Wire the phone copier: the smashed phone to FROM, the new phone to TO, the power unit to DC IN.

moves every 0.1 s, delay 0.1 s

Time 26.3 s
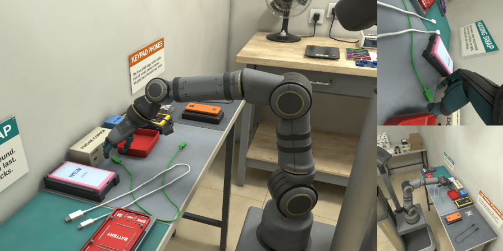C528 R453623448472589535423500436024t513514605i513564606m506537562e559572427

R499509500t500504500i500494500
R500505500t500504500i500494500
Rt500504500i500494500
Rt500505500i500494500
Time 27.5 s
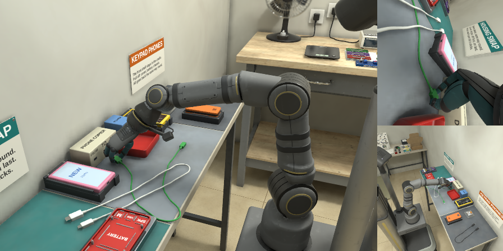C528 R452627448470589534424500435006t513524604i516548606m506537561e558572427

R500503501500500499500t505524491i499478488m500500497
Rt506520493i503481491
Rt506523492i504479490m500500497
R500497501t505519494i503484493
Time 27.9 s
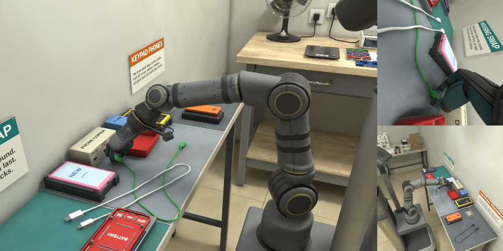C528 R453627448471589534424500435005t511524604i513548605m506537557e558572427

R500493500t503512497i502490497m500500498
R500486499500495500500m500500498
R500482498501489501500t501512497m500500498
R501481492501481502500m500501498
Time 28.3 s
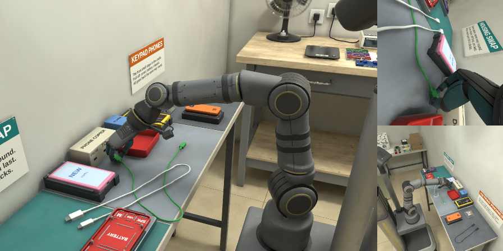C528 R453626448471589534424500435006t514524605i514549606m506537555e558572427

R501482485501475503500
R501488477501472503500
R500496474501471503500
R496505480501477502500
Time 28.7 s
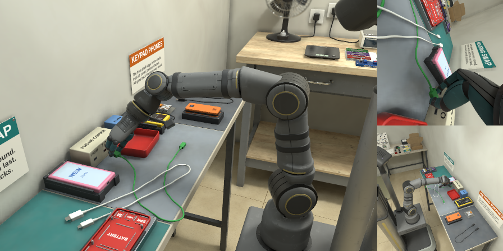C528 R453619443460588526444499417006t514525605i514549606m506538553e557572428

R491509490500484501500
R488509499500492501500
R488506503500496500500
R492503503
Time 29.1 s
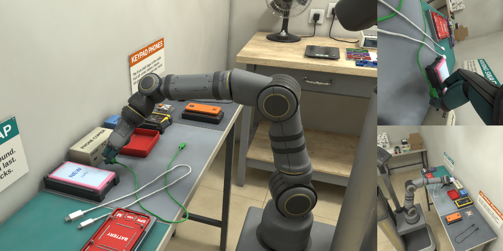C528 R450621437454587517464499407006t514525605i514549606m506538553e552573428

R495501502
hold
hold
hold
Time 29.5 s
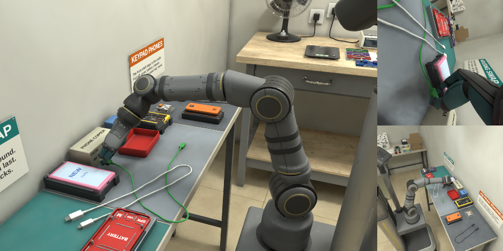C528 R448622438454587517465499406006t514525605i514549606m506538553e549574428

R499499502497498500500
R498499502495497500500
R497499503494496501500
R497499502
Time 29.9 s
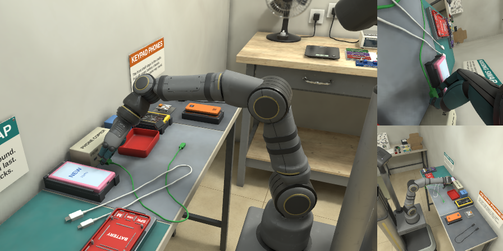C528 R448622438453587514467497406006t514525605i514549606m506538553e548574428

R496500503497498500500
R495500503
R495500502
R496500502
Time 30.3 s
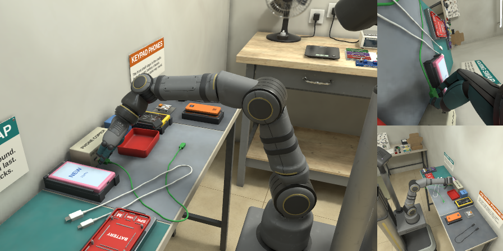C528 R446622439453588509469493405006t514525605i514549606m506538553e545575429

R498499503
R499499504i501488495
R500499505
R500500505e498500497
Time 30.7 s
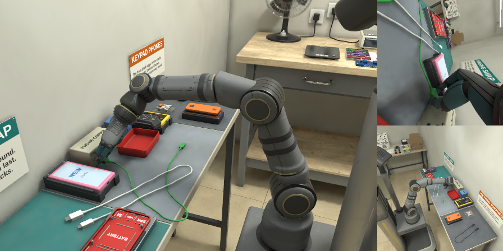C528 R445622440453588508469493405006t514525605i513549606m506538553e544576429

R499501503
R497501501t501513496i502486495
R496501500t502516495i503483494
Rt501518494i503481492
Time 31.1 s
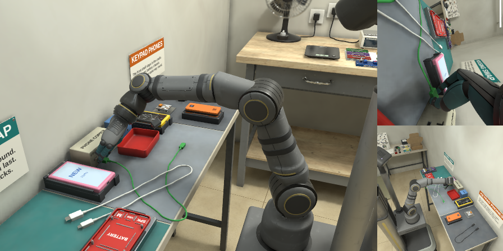C528 R445622440453588508469493405006t514525605i513549606m506538553e543576429

Rt501520493i504479491
Rt501522492i502477489
Rt502523491i499476488
Rt503523491i503477489
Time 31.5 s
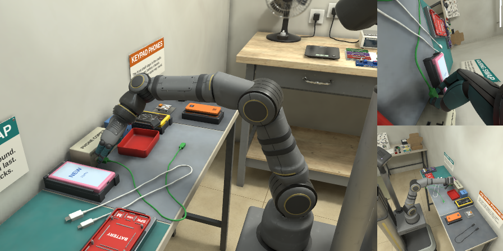C528 R445622440453588508469493405006t513525604i514548606m506538553e543576429

hold
R498500502
R496500503
R495499504500499501500
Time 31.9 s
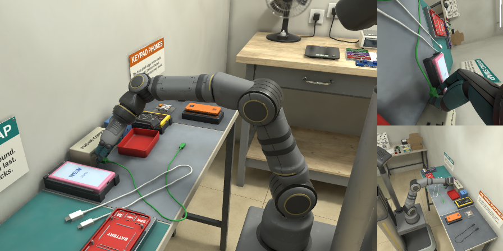C528 R445622440453588508469493405005t514525604i513549606m506538553e543576429

R494500504500498501500
hold
R495501504501499500500
hold
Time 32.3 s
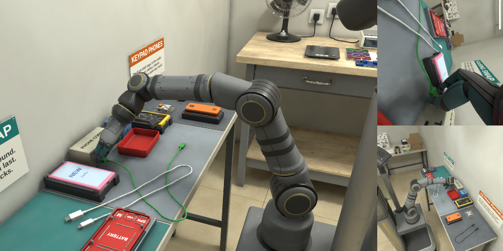C528 R444622440452588507472492404005t516526604i513549606m506538553e541577429

hold
R496501504500499500500t499522492
R495502505500496500500t499528488i506471485
R493502506500492501500t499529487i506470483
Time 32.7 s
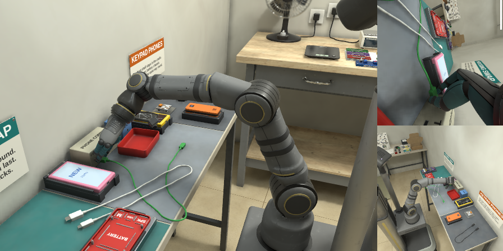C528 R444622440453588507473493404005t516526604i513549606m506538553e541577429

R492503507500492501500
R491503507500493501500
Rt500529487
hold
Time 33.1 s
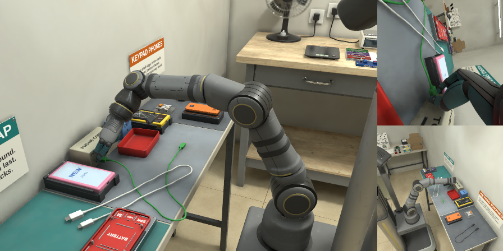C528 R443622441452588503482493402004t517527604i514549606m506538553e537579431

hold
hold
R496502503t499515495i502483493
R498501502t499500500i500499500
R500500501t499499500i500501500
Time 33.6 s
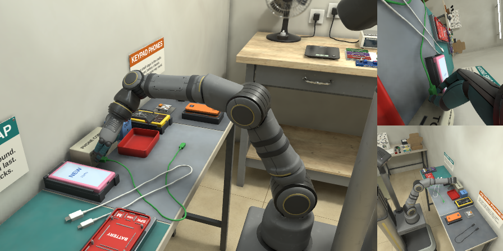C528 R443622441452588502483493402004t518527604i514550606m506538553e536579431

R501499500t499498500
R503496499t499498500i500500499
R503493499t500497500i500501499
R503489499t498492500i500509499m500499504
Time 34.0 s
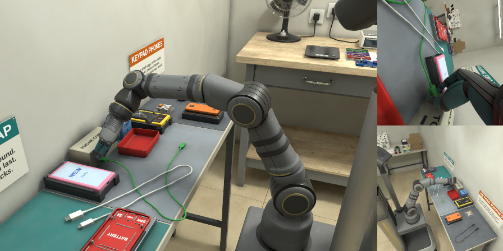C528 R443622441452587503482493402008t518525604i514553606m506538553e537579431

R502486500t497490500i500511499m500498506
R502486500t496494501i499508500m500498506
R501488500t497498500i499503500m499500505
R501493500t498500500m499501504
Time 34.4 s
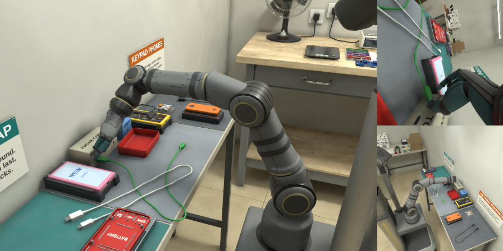C528 R444617441451587503482493402020t515516604i513562605m506536558e538578431

hold
Rt499500500
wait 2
R503502499500501497500t500501500i500499500
R507504497501502495500t500509499i501491499
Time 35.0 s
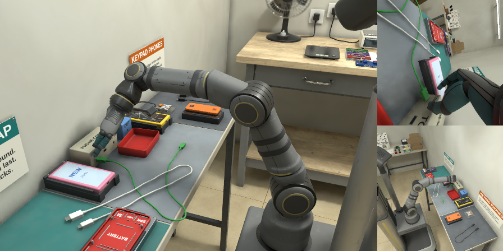C528 R444616441452587503482493402021t513516604i513563605m505537562e539578431

R511507495501504492500t500502500i500498500
R513510494501505490500t500507499i500493499
R511514495501506489500t500499500i500501500
R507517496501505489500i500501500
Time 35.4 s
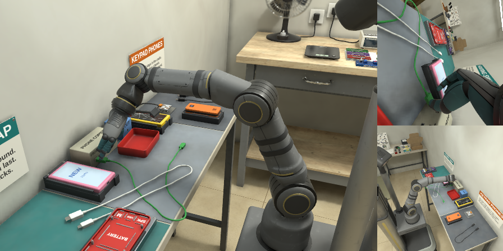C528 R448618439460592506477496403012t513522604i513557605m505537562e540577430

R503515498501504491500
R501513500501503493500
R500508500
hold
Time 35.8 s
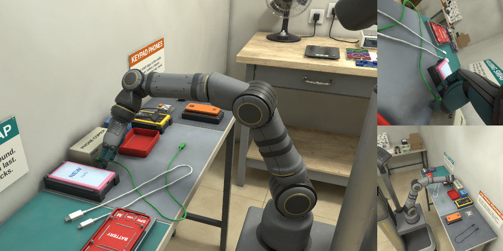C528 R450623438470595508473499404015t513520604i513559605m505537562e540577429

hold
hold
R500500502t500502500i500499500
R499500502t500504500i500496500
hold
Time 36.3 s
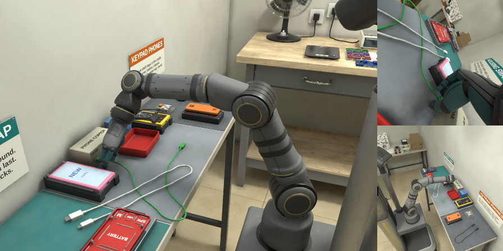C528 R450624438471595509472500404015t513520604i513559605m505537562e539578429

Rt500503500i500496500
Rt500503500i500496500
Ri500496500
Rt500503500i500496500
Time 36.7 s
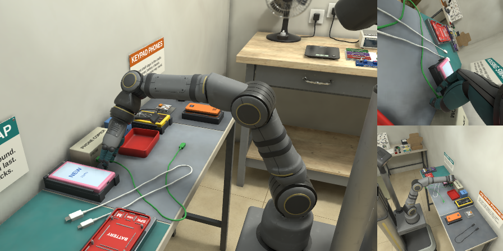C528 R449624438471595509472500404008t513525604i513554605m505537562e539578429

Rt500503500i500496500
Rt500503500i500496500
R499500501t499503500i500496500
R498500501t499503500i500495500
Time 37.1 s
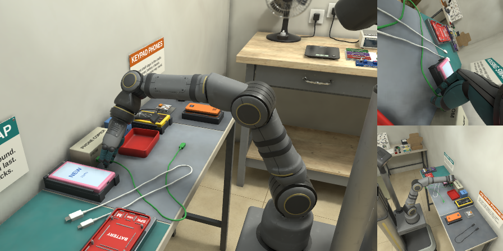C528 R449624438471595509472500404002t513528604i513549605m505537562e539578429

R497500502t500503500i501495500
R497499502t500504501i501495500
R497499502t499504500
Rt498502500
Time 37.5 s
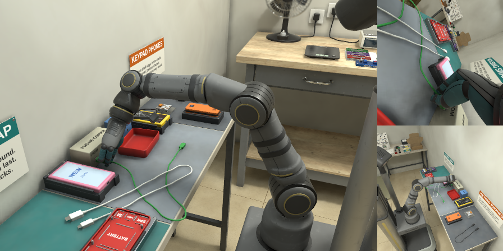C528 R449624439471595509472500404000t515531605i514544606m505537562e538578429

Rt499507497i501492497
Rt499513494i502485493m500500497
Rt500520491i504480490
Rt500518492
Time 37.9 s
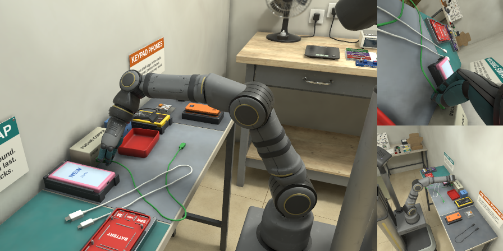C528 R448624439471595509472500404000t515534604i516540604m505537560e538578429

Ri502485492m501500497
Ri503485493
R498501500m500500497
R497502500
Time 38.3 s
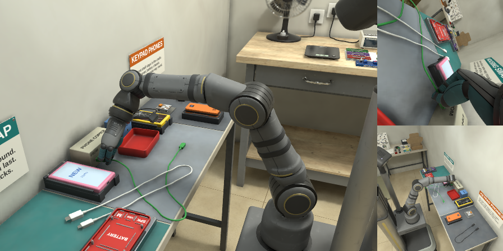C528 R448624439471595509472500404000t515535603i515539604m506537557e538578429

R496502500t500517493m500500498
R495502500i503483491m500500498
R494502501m500500498
R493501502m500501498
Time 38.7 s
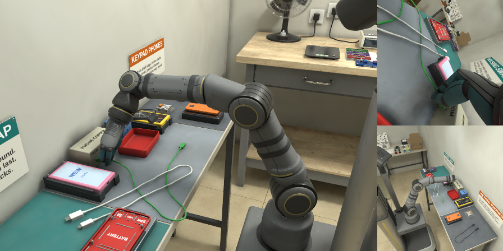C528 R448625438471595509472500404000t517534604i515539604m505537554e537579429

hold
hold
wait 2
R495501504
R495501505
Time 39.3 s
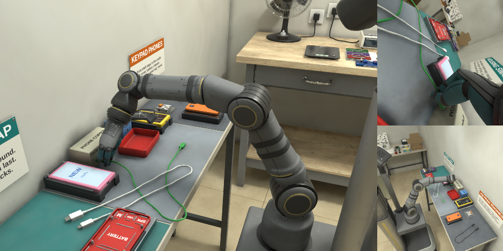C528 R447625438471595509472500404000t518535604i515540605m505538553e537579429

R494501505
R494501506
R493501506i503482491
R493501505
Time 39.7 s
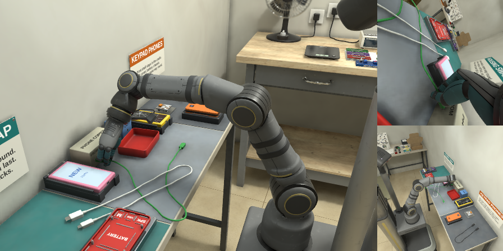C528 R447625439471595508472500404000t519535604i515540605m505538553e536579429

hold
hold
R495500505
hold
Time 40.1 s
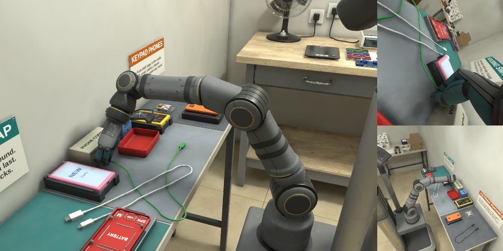C528 R446625439471595508473500404000t519536603i515541605m505538553e535580429

hold
R497500504t496513495i503485493
R498500503t495501499i500499499m500499504
R499500502t495486501i499515501m500500506
R500499500t495481501i498523501m500499508
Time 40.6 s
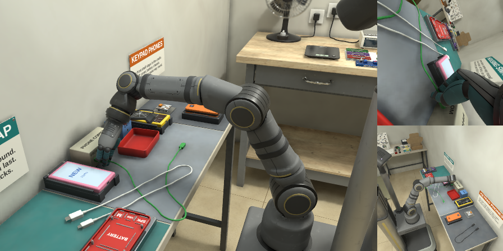C528 R447625439471595509472500404000t518535604i514542605m505537555e535580429

R500496499t494482501i498523500m500499506
R500493498t497489500i498520499m500500502
R502488500t499496500i500505499m500500501
R502483500t500499500i500500501m500500501
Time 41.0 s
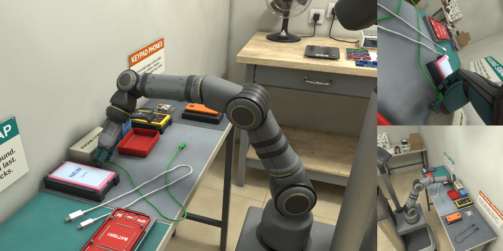C528 R447624439471595509472500404020t513517605i513563605m505537562e536579429

R502480500i500497501
R502480500t500501500
R502483500
R501487500
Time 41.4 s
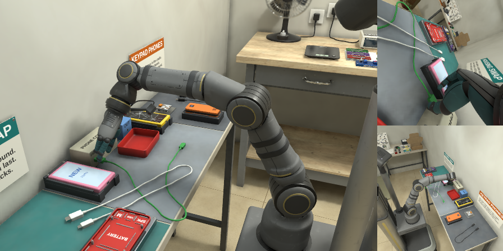C528 R447617439471595509472500404021t513516605i513563605m505537562e537579429

R501492501
R500496501
hold
hold
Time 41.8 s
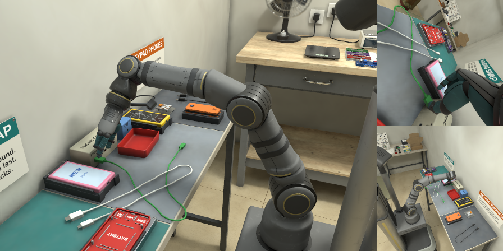C528 R448615439471595509472500404020t513517605i513563605m505537562e537579430

R502497502500502500500t500497500i500502500
R506494504500505500500t500493500i500506500
R514493508500513501500t500494500
R522495512500521502500
R530498516500528502500
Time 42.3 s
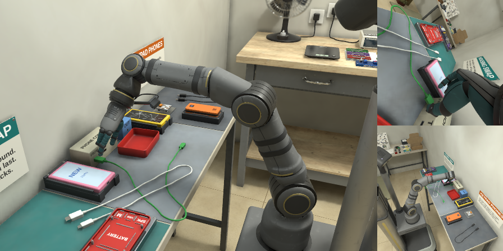C528 R449613440471595510467500406028t513512605i513567606m505537562e540577429

R534500519501532502500
R535502520501534501500
R536502521502535501500
R535502521502535501500
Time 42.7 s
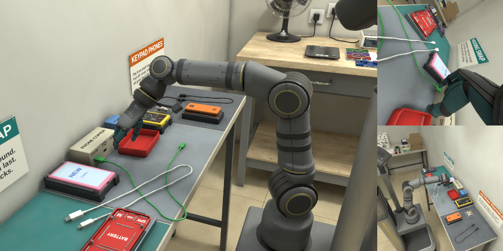C528 R462613447476594522432500427029t512510605i513568605m505537562e559572428

R535502520502535501500
R534502520502535501500
R534502520502535501500
R534502521502535500500
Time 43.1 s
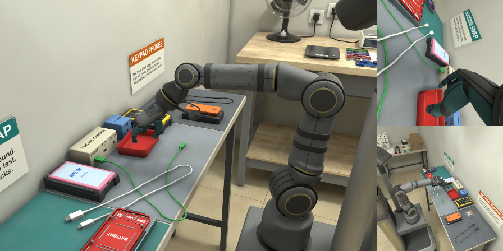C528 R474614454486593533408500461029t512510605i513569605m505537562e577571428

R535502521502535500500
R534503521502535500500e520507481
R534503521502535500500
R530504520502532499500
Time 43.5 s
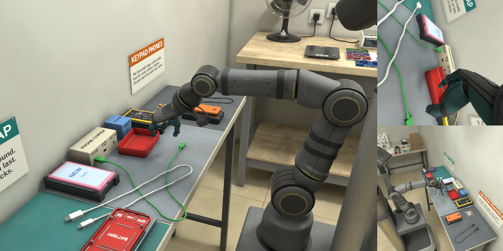C528 R485615460498592538400500496029t512510605i513569605m505537562e586574422

R527504517501528499500
R519505513501520499500
R513505508500512500500
R506504505
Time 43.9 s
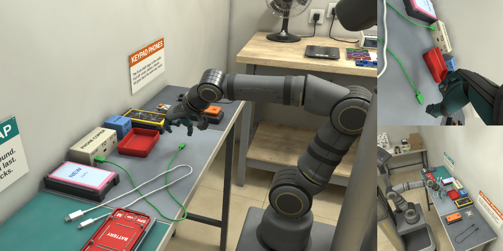C528 R496617467513592538405500532029t512510605i513569605m505537562e589575416

R502502502500502500500
hold
hold
hold
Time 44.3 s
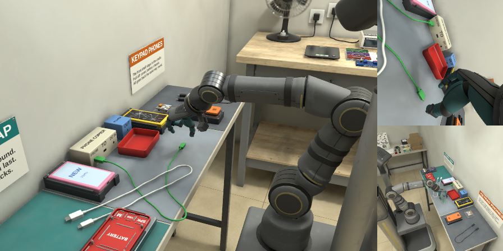C528 R497617467514592538406500535029t512510605i513569605m505537562e589575415

R499507501t500506500i500495500
R499514501
R499522501500501499500t500506500i500495500
R499524501t500505500i500494500
R499522501t500504500i500494500
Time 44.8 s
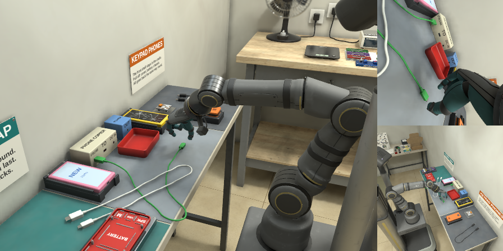C528 R497620467514592538406500535023t513515605i513564606m505537562e589575415

R499516501t500504500i500494500
R499509501t500505500i500494500
Rt500505500i500494500
Rt500505500i500494500
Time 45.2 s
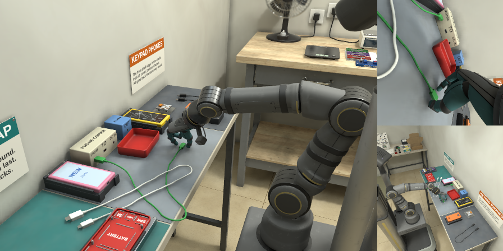C528 R497627467515591538406501535014t512520605i513557606m505537562e588575415

Rt501505500i501493500
Rt500506500i501492500
Rt500505499i501491499
Rt500506500i501490499
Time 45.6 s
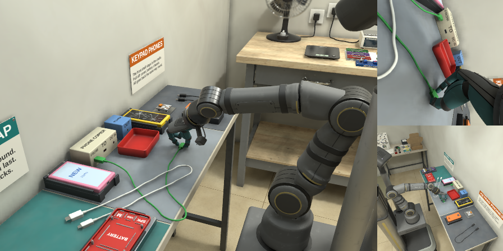C528 R497627467514591538406500535007t513525605i513553606m505537562e588575415

Rt500504499i501492498
Rt502512496i503485494m500500498
Rt502520492i504478490m500500497
Rt503522491i505476489
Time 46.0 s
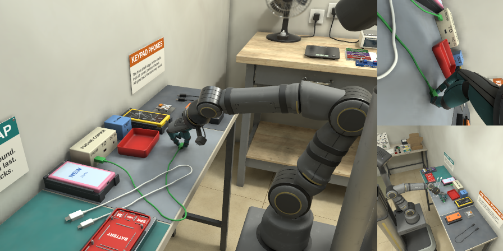C528 R497627467514591538406500535002t513528605i513549606m505537562e588575414

Rm500500497
hold
R500501501m500500497
R500497501
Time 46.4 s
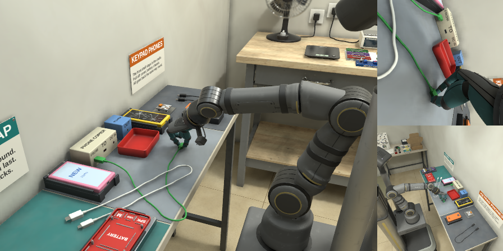C528 R497627467514591538406500535001t513529604i513548606m505537558e588575414

R500492501500498499500
R500486502500491500500t502518493i504480491m500500498
R501484503500483500500t501511496i502486495m500500498
R501484507501474500500t501510497i502488496m500500498
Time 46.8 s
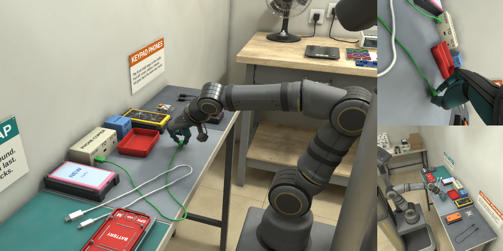C528 R497624468513591539405501530001t513529604i513548606m505537556e589575415

R501485512501467500500m500500498
R500488518501464500500
R500492523501463500500t502513496i503486495m500501498
R500496525502463500500t502516495i503484494
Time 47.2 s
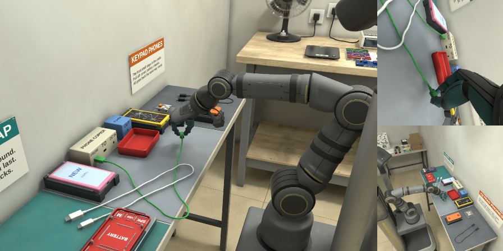C528 R497619472497591541400500493002t513528605i513548606m506537554e595577423

R500498526502462500500t502518493i503482492
R501500526502462500500t502519492i502480491
R500501526502462500500t503521491i503478490e494510549
R500501527502463501500t503522491
